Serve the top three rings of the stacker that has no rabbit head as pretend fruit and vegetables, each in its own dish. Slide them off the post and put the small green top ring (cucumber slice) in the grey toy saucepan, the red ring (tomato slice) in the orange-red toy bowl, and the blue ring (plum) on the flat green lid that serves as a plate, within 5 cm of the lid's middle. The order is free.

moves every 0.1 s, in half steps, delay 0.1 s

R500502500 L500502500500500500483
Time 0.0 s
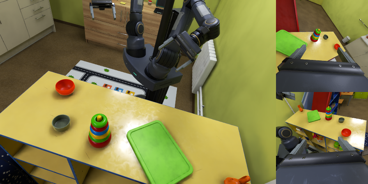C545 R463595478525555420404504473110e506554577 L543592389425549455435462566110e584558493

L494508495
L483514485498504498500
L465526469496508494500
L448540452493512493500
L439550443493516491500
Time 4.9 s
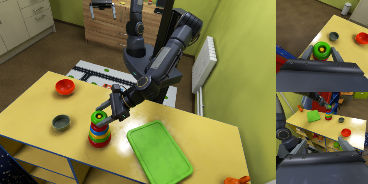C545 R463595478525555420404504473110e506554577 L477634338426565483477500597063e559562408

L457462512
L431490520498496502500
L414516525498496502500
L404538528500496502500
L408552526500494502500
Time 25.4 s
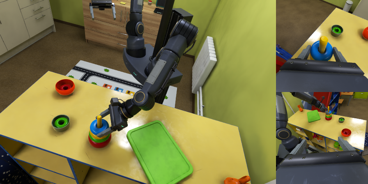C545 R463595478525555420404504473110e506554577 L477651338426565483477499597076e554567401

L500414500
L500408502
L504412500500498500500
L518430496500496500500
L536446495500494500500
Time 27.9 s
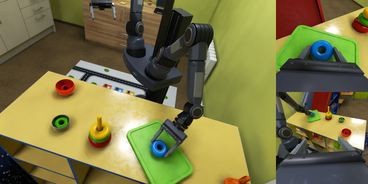C545 R463595478525555420404504473110e506554577 L545668326444566450433500575076e570567401

hold
hold
L500502500500500500517
hold
hold
hold
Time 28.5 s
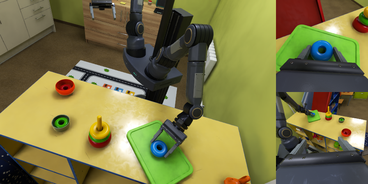C545 R463595478525555420404504473110e506554577 L545669326444566450433500575084e570567401

hold
hold
L500498502
L500488502
L502474504
L511452511
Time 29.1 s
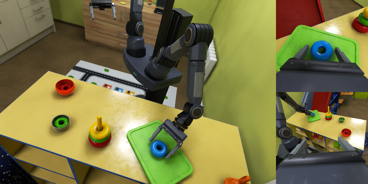C545 R463595478525555420404504473110e506554577 L545668326444566450433500575093e570567402

L522434520
L533428531
L541430539
L548438542
L546448540
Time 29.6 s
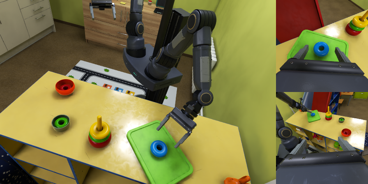C545 R463595478525555420404504473110e506554577 L552651332444566449433501574093e573557416

L535462531
L522476520
L511490511
hold
hold
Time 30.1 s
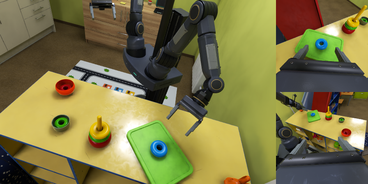C545 R463595478525555420404504473110e506554577 L560641340444566450433500574093e576553427

hold
hold
hold
hold
hold
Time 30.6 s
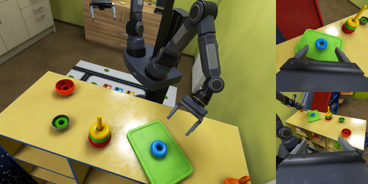C545 R463595478525555420404504473110e506554577 L560641340444566450433500575093e576553427

hold
hold
hold
hold
hold
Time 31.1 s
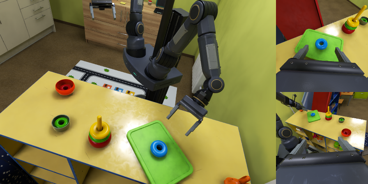C545 R463595478525555420404504473110e506554577 L560641340444566450433500575093e576553427

done
